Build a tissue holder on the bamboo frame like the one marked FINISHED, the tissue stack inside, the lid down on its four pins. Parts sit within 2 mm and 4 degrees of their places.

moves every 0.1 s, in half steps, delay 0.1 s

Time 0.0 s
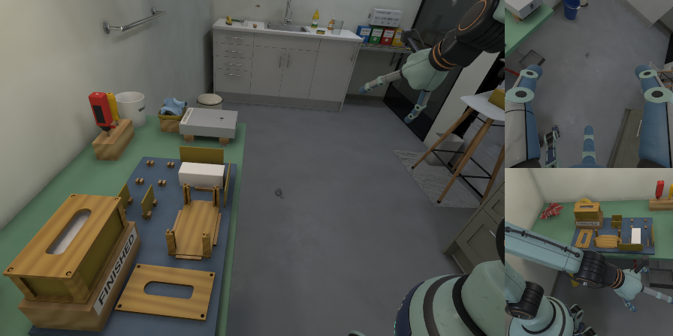C536 R599553418492573568600504507142t500418647i571541647m429541647e604470297

hold
B505501500
B516505500
B531509500
B543512500
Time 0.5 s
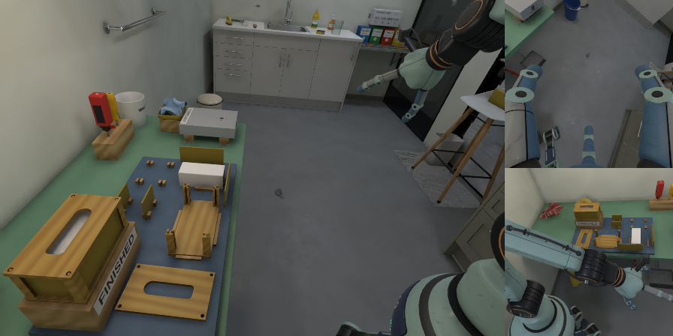C536 R596553419492573568600505507142t500418647i571541647m429541647e602470298

B550514500
B552515500
B547514501
B538511501
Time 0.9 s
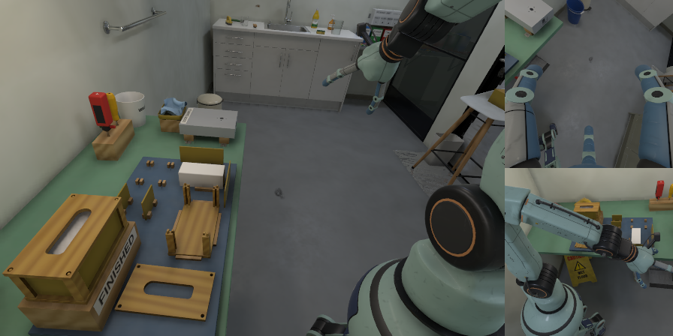C536 R574553429492573568600504507142t500418647i571541647m429541647e582470306

B524507500
B509502500
hold
hold
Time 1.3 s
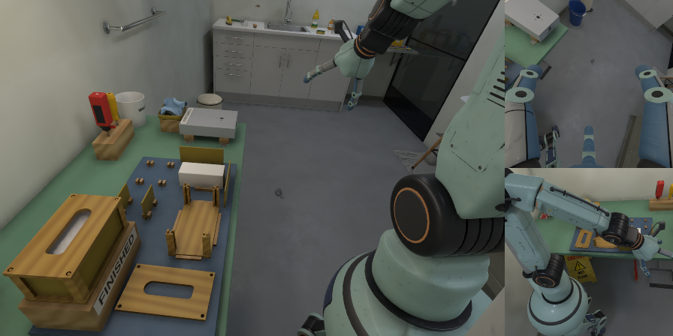C536 R565554432493573568600504507142t500418647i571541647m429541647e570470311

hold
hold
hold
hold
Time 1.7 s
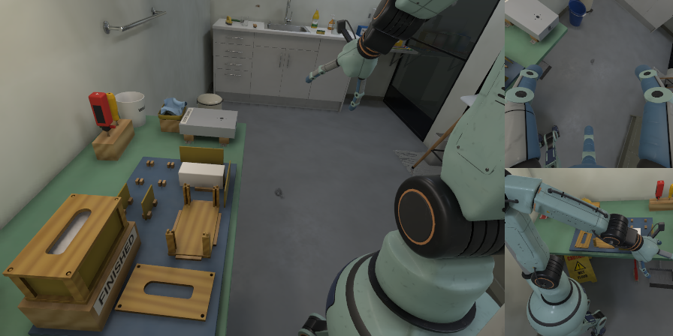C536 R566553432492573568600504507142t500418647i571541647m429541647e571470310

hold
hold
R497502500t500501500i499500500m501500500
R486508499495494496500t500512500i490494500m510494500
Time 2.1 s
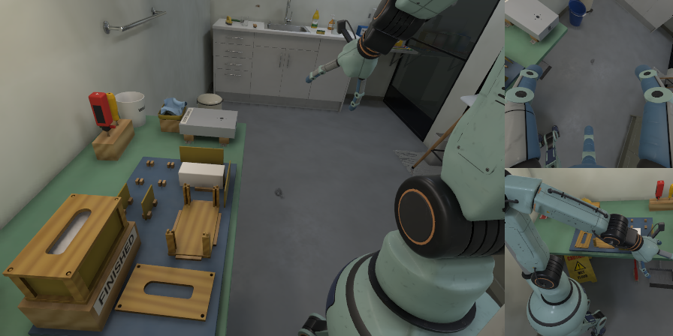C536 R566553432492573568600504507142t500418647i571541647m429541647e571470311

R469516494490488490500
R446526492485480484500t500511499i491495499m509495499
R424536491480472480500t500507499i491495499m509495499
R411544488478466479500t500506500i491495500m509495500
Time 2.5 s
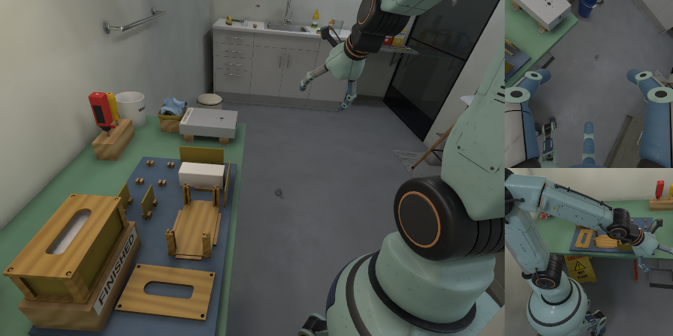C536 R557558430492579560598496519122t500431647i560534647m440534647e572470314

R407548487476462479500t500505500i496497500m504497500
R405550486477460480500t500506500i497498500m503498500
R405550486479460482500t500502501i489494500m511494500
R405550486478460483500t500499500i498499500m502499500
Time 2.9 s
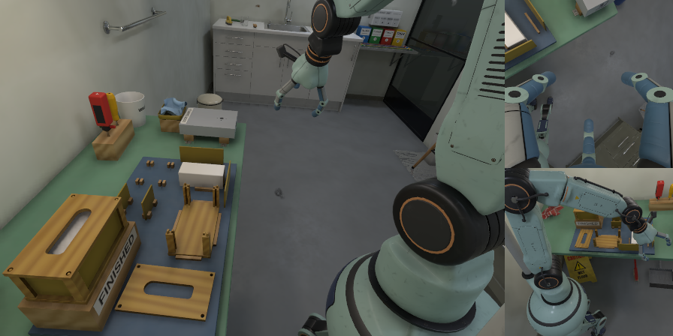C536 R536569427492590544587486546107t500439646i553530647m447530647e569471326

R405552486479458484500t500501500i496498500m504498500
R407554487481458486500i504502500m496502500
R407554487481458488500i503502500m497502500
R407554487483458490500
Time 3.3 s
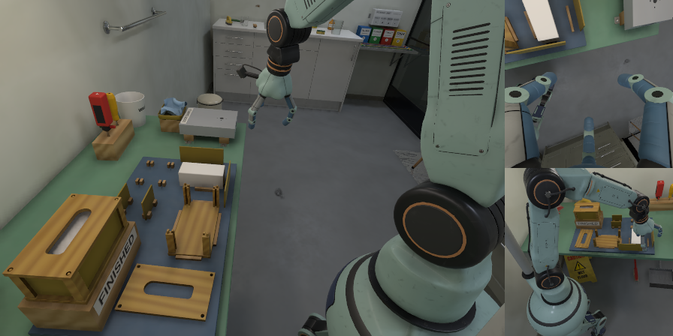C536 R515581424493596527566484573101t500439647i549528647m451529647e559475341

R408554488484460491500
R407558487484458491500
R410560487483458492500
R412562486485460494500
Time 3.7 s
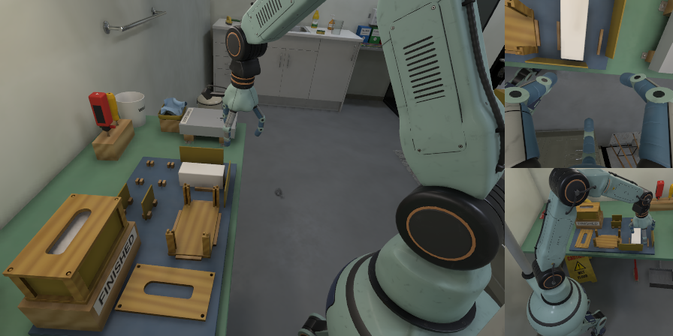C536 R495594421496599513539490592104t500440647i551530647m449530647e546485353

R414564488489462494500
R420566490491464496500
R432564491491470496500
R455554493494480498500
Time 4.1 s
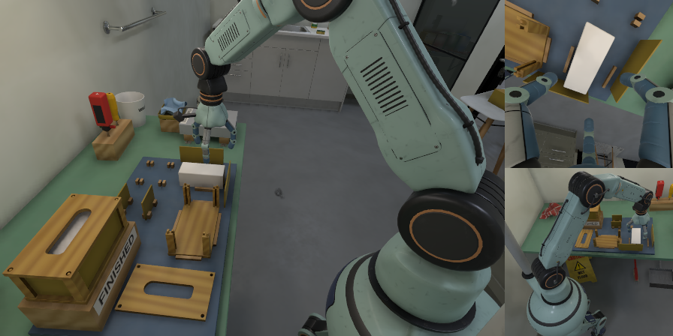C536 R477608418500600503511497599104t500440647i551530647m449530647e531498362

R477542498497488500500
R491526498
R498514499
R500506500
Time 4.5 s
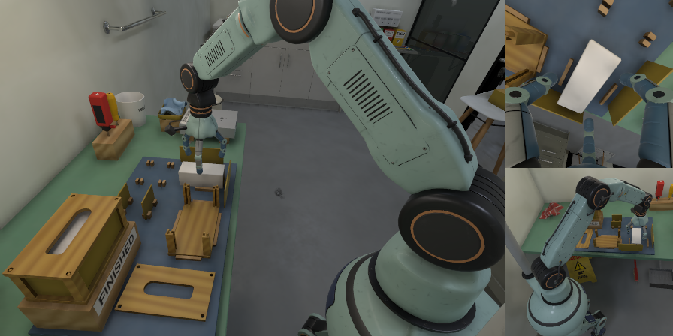C536 R472616417500600500504500600104t500440647i551530647m449530647e525507366

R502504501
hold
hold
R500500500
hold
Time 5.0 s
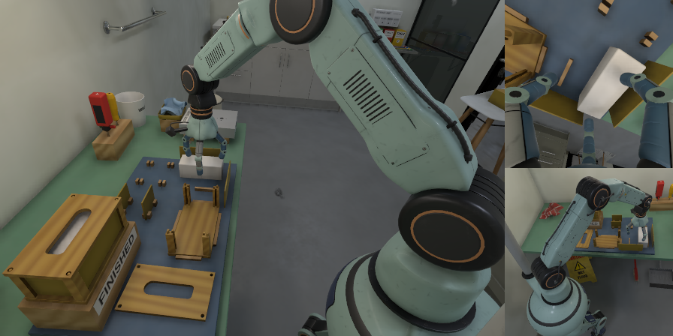C536 R472617417500600501504499600104t500440647i551530647m449530647e525507366

hold
R498488506502500501500
R496480515503500502500
R492486534
R487500550502498501500
